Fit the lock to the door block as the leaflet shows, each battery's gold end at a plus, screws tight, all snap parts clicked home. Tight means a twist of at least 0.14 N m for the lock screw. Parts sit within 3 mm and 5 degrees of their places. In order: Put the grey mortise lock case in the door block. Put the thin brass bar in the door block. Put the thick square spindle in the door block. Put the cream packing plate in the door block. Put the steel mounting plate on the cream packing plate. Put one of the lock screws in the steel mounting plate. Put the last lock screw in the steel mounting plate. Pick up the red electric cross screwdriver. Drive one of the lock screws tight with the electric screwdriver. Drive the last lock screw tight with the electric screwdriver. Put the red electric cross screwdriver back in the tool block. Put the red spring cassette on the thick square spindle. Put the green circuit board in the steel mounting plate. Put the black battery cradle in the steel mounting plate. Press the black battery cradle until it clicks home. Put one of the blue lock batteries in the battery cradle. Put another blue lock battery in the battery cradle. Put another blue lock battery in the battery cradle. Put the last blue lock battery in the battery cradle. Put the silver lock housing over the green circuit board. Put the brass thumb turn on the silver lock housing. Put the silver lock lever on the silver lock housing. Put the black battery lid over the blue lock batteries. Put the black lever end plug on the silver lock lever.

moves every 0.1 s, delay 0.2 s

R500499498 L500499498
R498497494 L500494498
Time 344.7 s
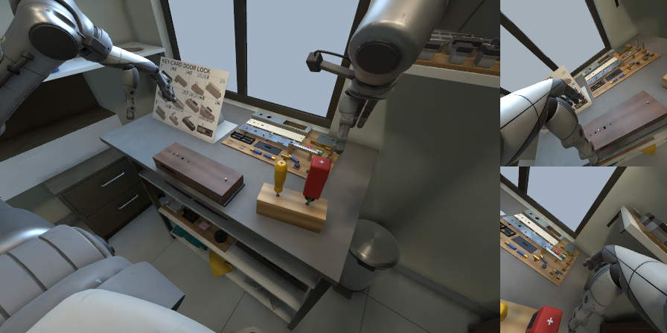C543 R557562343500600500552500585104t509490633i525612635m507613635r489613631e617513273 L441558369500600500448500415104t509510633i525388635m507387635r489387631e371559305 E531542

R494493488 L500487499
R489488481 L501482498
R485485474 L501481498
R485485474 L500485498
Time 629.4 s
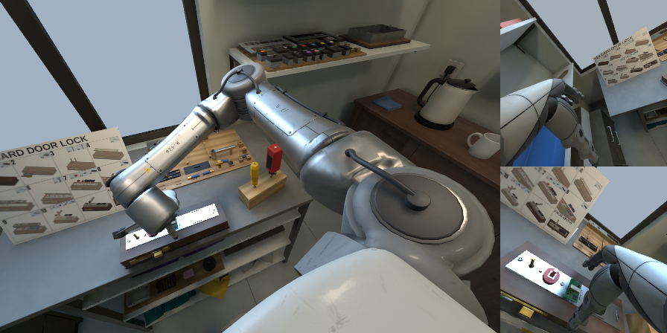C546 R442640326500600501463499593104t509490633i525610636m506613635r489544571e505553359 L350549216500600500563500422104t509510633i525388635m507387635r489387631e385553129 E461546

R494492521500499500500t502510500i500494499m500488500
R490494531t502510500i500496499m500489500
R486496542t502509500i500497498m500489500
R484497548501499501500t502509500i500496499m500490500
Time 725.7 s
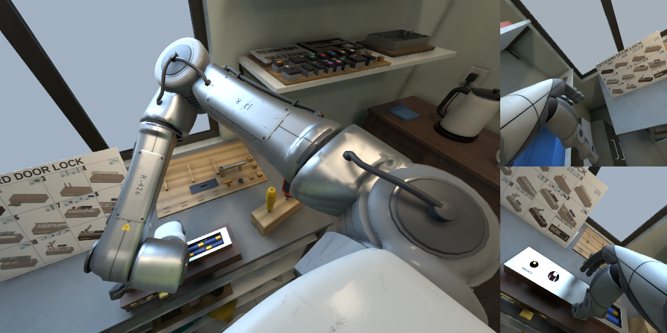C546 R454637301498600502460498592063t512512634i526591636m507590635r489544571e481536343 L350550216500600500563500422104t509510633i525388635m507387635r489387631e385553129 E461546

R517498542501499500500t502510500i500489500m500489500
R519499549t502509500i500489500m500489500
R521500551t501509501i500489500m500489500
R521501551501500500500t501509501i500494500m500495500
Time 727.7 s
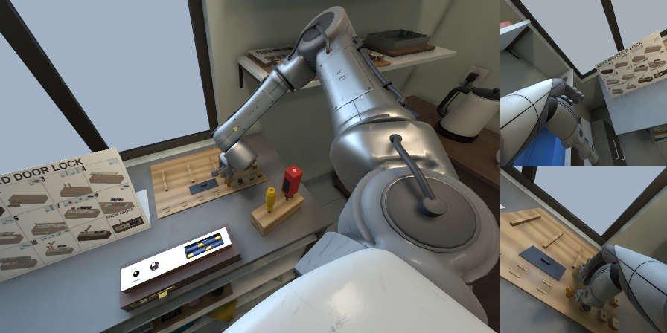C546 R482647378498600505458495590018t516533634i525568635m507567635r489544571e547530366 L350550215500600500563500422104t509510633i525388635m507387635r489387631e385554129 E461546

R502503500500501500500
R502506500500502500500
R501509500
R501511500
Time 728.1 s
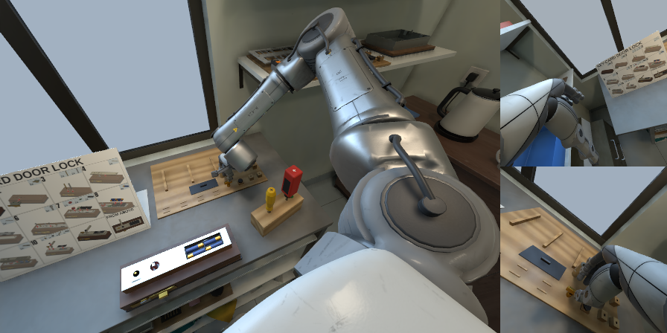C546 R483649378498600505459495591018t516533634i525568635m507567635r489544571e547531366 L350550215500600500563500422104t509510633i525388635m507387635r489387631e385554129 E461546

R501513500
R501512499
R501509499
R502506500
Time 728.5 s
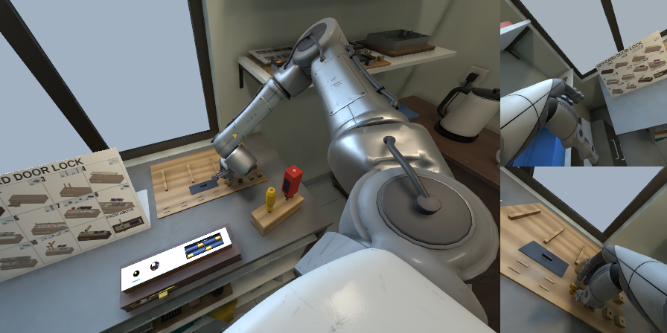C546 R482654378498600505459495591018t516533634i525568635m507567635r489544571e545536367 L350550215500600500563500422104t509510633i525388635m507387635r489387631e385554129 E461546

hold
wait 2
Rt501504500i500497500m500496500
Rt501505500i500495500m500495500
Rt501505500i500495500m500495500
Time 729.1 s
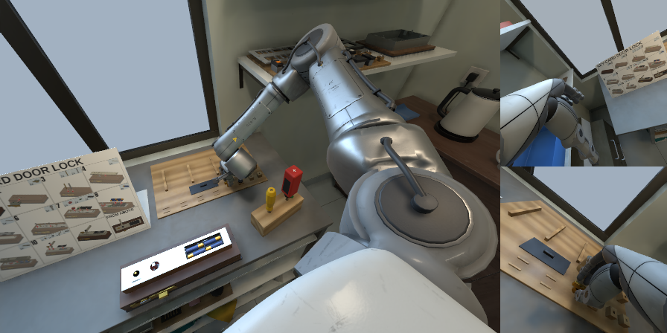C546 R483656378498600505459495591018t516533634i525568635m507567635r489544571e545537367 L350550215500600500563500422104t509510633i525388635m507387635r489387631e385554129 E461546

Rt501505500i500495500m500495500
Rt501504500i500495500m500495500
Rt501504500i500495500m500494500
Rt500502499i500499499m500499499
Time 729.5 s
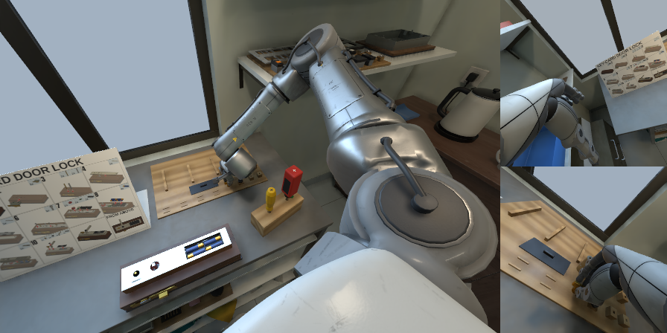C546 R483656378498600505459495591006t517539635i526562636m507561636r489544571e545537367 L350550215500600500563500422104t509510633i525388635m507387635r489387631e385554129 E461546

Rt501509497i499496498m500496497r500500499
Rt502517494i498493497m499493496r500500497
Rt502521492i498491496m499491495
Rt502520492r500500497
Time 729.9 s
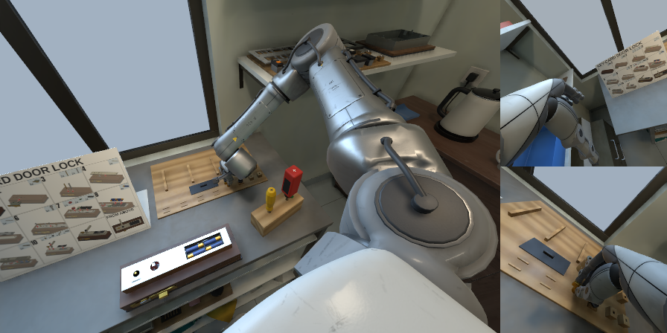C546 R483656378498600505459495591003t517540634i526560635m507559635r489544571e545537367 L350550215500600500563500422104t509510633i525388635m507387635r489387631e385554129 E461546

Rt502519492i498490496m499491495r500500497
Rt502519493r500500497
Rt502519493m500491496r500500497
Rt501519493r500501497
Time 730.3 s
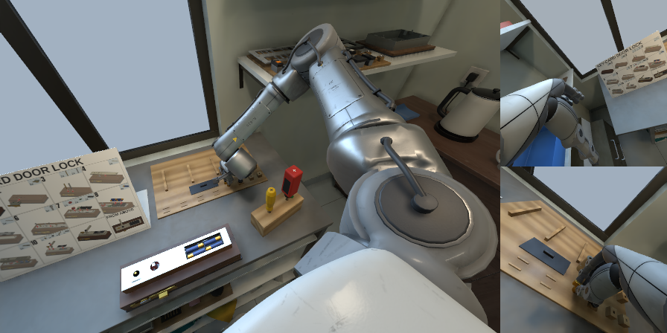C546 R483656378498600505459495591002t517542634i525560635m506559635r489544567e545537367 L350550215500600500563500422104t509510633i525388635m507387635r489387631e385554129 E461546

R501498499t501519493r500501497
R501495499t501519493r500501497
R501491500t501519493
R501489500t501519493r500501498
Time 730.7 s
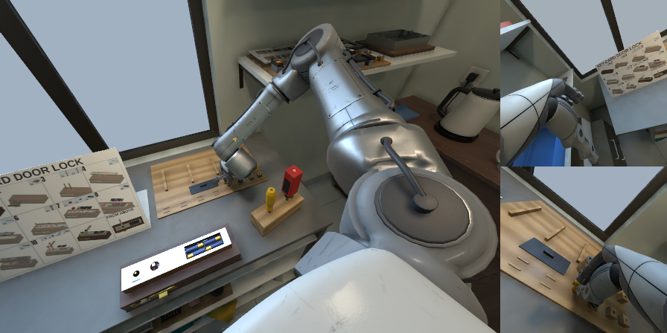C546 R483655378498600505459495591002t517542634i525560635m507559635r489545563e545537367 L350550215500600500563500422104t509510633i525388635m507387635r489387631e385554129 E461546

R501488499t501519493
R501487499t501519493r500501499
R501487500t501519493
R501489500t501519493
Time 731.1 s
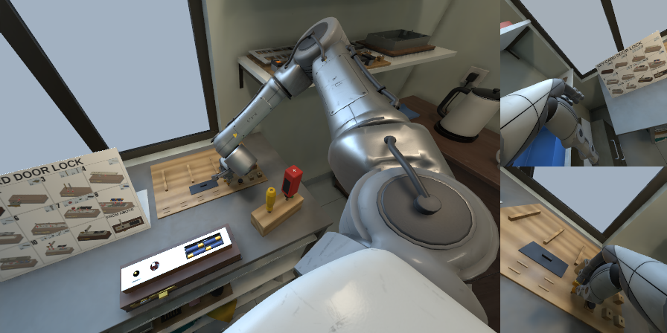C546 R483651378498600505459495591002t517542634i525560635m507559635r489546561e547533366 L350550215500600500563500422104t509510633i525388635m507387635r489387631e385554129 E461546

R498488495t501519493
R492483485t501519493
R485481472t501519493e483489498
R478482461t501519493e472492498
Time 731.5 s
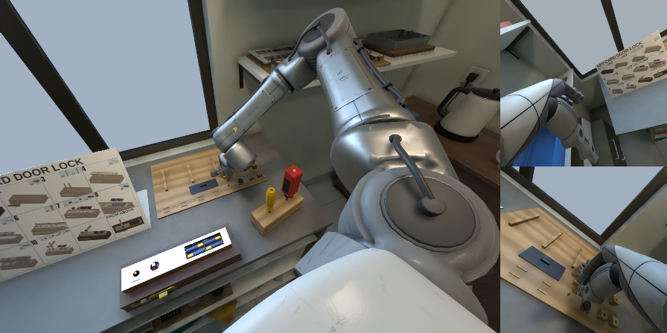C546 R482646377498600505459495591002t517542634i525560635m507559635r489546560e547529366 L350550215500600500563500422104t509510633i525388635m507387635r489387631e385554129 E461546

R474485454t501519493e463497497
R473488452t501519493e460500497
R473489452t501519493e457503495
R473490452500499500500t501519493e453503492
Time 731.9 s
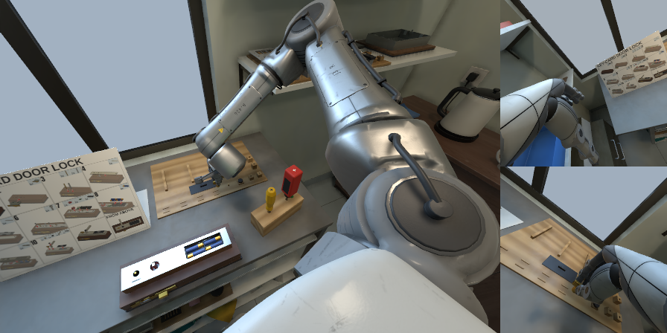C546 R472638360498600505459494591002t517542634i525560635m507559635r489546560e533527365 L350549215500600500563500422104t509510633i525388635m507387635r489387631e385553129 E461546

R473491452t501519493e451504489
R473490452t501519493e452504487
R473491452499499500500t501519493e453506484
R473492452t501519493i498491497e453507481
